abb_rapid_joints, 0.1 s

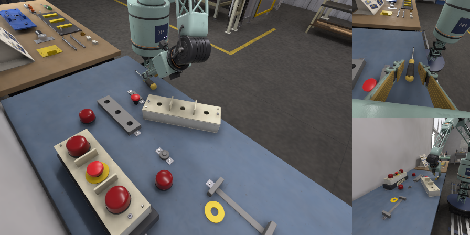R joints 32 59 90 -19 75 -12, 519 -429 75, -72 7 -69, 12 99 -3, 51. Torso joints 226. Base. Camera 1085 -895 569, -43 53 -74, 72 69 8
MoveAbsJ [31.6,59.3,89.7,-19.4,75.4,-11.5], vmax, fine, tool0;
g_MoveTo 51.5;
Set_torso [225.9];
Set_base [0.0,0.0,0.0];

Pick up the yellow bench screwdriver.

MoveAbsJ [32.8,59.7,89.5,-17.4,74.0,-12.4], vmax, fine, tool0;
Set_base [0.1,-0.1,0.0];
